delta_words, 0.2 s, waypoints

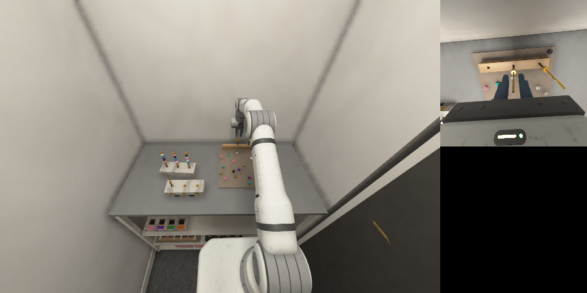R 127 630 779, 0 100 0, 100 0 1, 20. Base. Camera 1617, 0 69 72, 100 0 0

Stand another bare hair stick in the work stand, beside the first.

R up 1 near 1 close 20 B500500500
